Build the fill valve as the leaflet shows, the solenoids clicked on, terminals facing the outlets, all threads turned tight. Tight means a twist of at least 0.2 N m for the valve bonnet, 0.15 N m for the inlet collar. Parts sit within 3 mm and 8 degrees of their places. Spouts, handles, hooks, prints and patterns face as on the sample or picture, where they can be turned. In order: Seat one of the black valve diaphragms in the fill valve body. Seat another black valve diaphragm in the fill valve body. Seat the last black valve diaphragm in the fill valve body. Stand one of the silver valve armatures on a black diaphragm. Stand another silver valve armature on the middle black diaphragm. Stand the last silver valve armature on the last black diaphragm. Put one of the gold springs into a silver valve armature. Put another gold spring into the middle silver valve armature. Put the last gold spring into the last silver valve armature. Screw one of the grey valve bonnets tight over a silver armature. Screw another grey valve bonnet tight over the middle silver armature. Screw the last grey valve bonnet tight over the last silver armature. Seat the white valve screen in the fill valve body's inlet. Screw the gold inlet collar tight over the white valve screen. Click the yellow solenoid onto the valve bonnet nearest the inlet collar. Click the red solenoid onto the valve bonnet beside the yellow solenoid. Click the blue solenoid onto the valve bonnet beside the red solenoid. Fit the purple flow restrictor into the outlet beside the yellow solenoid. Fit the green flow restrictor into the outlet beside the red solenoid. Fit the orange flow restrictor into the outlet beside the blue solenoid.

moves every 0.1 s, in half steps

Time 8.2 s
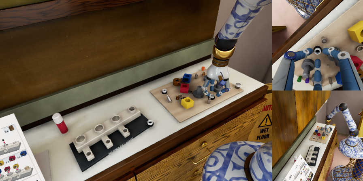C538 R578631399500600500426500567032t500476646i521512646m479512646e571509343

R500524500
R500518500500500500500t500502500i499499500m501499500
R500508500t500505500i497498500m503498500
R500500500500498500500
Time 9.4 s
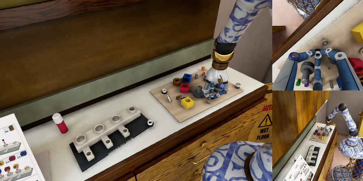C538 R578634399500600500425500567018t500485646i515509646m485509646e572511345

R500448500t500508497i492495496m508495496
R496430499t500508497i491495496m509495496
R485432495t500508497i490494495m510494495
R465444490500498500500t500509496i489494494m511493494
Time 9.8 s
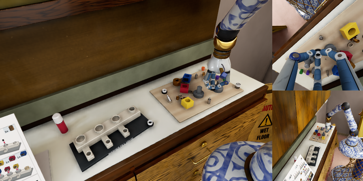C538 R575620398500600501425499567016t500486646i515508646m485509646e572505336

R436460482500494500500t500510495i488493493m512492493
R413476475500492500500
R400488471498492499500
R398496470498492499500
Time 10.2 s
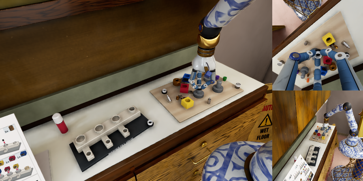C538 R556615392500600500422500562016t500486646i514508646m485508646e569503329

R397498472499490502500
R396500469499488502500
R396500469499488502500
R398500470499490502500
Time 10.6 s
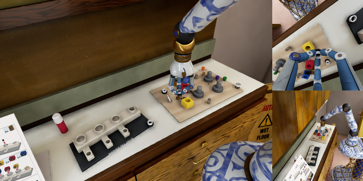C538 R534615386500600500417500555011t500488645i513507645m487507645e563503327

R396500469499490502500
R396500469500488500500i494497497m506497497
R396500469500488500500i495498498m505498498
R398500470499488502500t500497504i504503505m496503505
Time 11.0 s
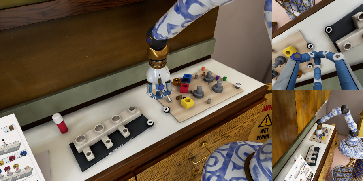C538 R511615379501600500412501548000t500493643i507504642m493504642e554506326

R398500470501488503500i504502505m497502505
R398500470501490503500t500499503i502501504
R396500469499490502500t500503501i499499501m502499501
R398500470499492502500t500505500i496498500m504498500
